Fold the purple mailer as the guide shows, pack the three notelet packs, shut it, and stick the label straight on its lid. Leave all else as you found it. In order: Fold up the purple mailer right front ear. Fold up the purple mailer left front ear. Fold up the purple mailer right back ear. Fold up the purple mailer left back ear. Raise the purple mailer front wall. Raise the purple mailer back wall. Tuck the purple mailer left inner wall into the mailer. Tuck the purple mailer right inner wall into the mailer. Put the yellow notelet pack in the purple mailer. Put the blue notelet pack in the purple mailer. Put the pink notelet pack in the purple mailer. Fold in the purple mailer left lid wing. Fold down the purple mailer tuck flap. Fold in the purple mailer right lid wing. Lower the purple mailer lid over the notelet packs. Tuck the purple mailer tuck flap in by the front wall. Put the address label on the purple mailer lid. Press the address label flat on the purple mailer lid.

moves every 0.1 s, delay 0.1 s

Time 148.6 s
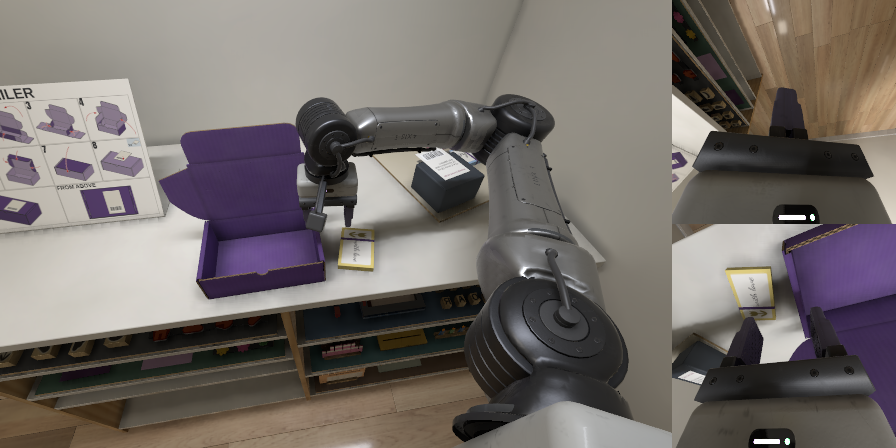C548 R498605348500600500400500494060e576572369 L425599231500600500472500404000e425543149 E428548

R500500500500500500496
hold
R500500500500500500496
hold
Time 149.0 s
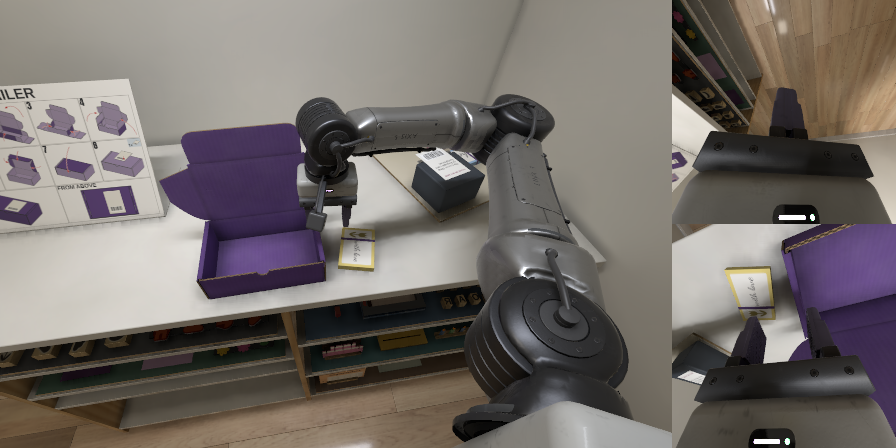C548 R498605348500600500400500494052e576572369 L425599231500600500472500404000e425543149 E428548

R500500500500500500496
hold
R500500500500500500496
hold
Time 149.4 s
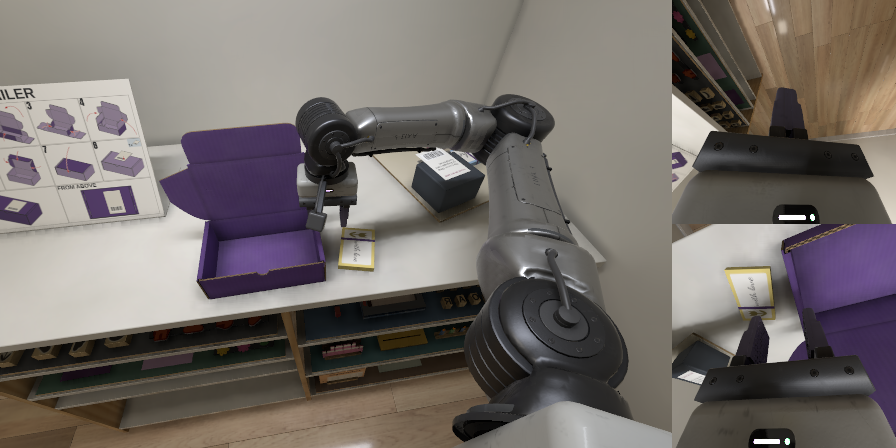C548 R498605348500600500400500494044e576572369 L425599231500600500472500404000e425543149 E428548

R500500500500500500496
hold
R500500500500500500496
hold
